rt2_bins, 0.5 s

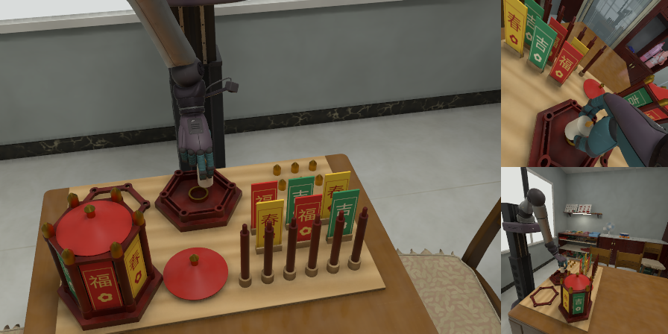R 448 -35 907, 0 0 -100, 100 -1 0, 31, tips 15 23 124, 24 69 125, 6 69 125, -10 42 57, -22 41 51. Base. Camera 1427 -115 1756, -74 15 -65, 19 98 0

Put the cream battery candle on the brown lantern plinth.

0 129 122 124 128 129 128 212 128 128 128 128 128 128 128 128 128 128 128 128 128 129 127 128 128 128
